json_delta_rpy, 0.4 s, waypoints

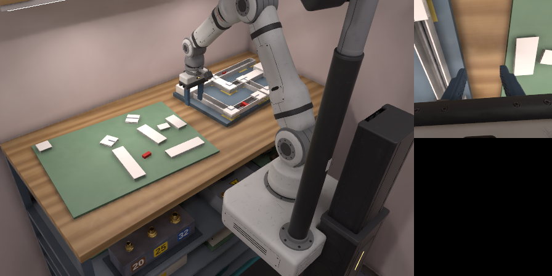R 589 -54 964, 0 0 -100, -2 100 0, 54. Base. Camera -367 762 1744, 58 -54 -61, -66 -75 4

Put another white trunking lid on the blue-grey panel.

{"arm": {"position": {"x": -29.6, "y": 90.2, "z": -10.1}, "rotation": {"roll": 0.2, "pitch": 0.1, "yaw": -0.9}}}
